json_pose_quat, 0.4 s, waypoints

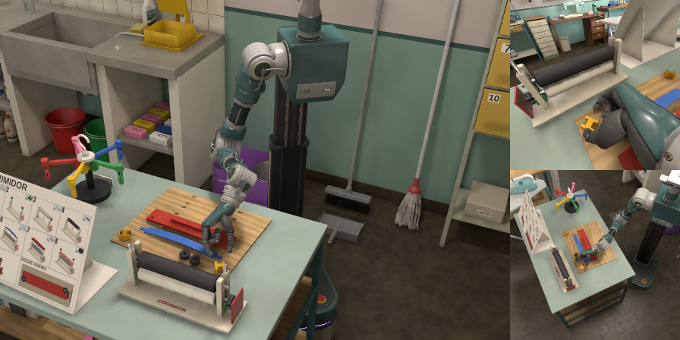R 497 -382 73, 64 4 -76, 6 -100 -1, 24, tips 15 20 124, 15 74 125, 6 43 74, -10 40 66, -21 39 60. Base. Camera 1717 -585 1171, -81 20 -55, 23 97 2
{"arm": {"position": [0.497, -0.382, 0.073], "rotation": [0.013, -0.939, -0.028, -0.343], "gripper": 0.024, "thumb": [0.015, 0.020, 0.124], "index": [0.015, 0.074, 0.125], "middle": [0.006, 0.043, 0.074], "ring": [-0.010, 0.040, 0.066], "little": [-0.021, 0.039, 0.060]}, "base": [0.000, 0.000, 0.000]}

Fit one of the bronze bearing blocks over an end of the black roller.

{"arm": {"position": [0.498, -0.383, 0.036], "rotation": [0.013, -0.943, -0.016, -0.332], "gripper": 0.025, "thumb": [0.015, 0.019, 0.124], "index": [0.015, 0.075, 0.125], "ring": [-0.010, 0.040, 0.067], "little": [-0.022, 0.039, 0.059]}}
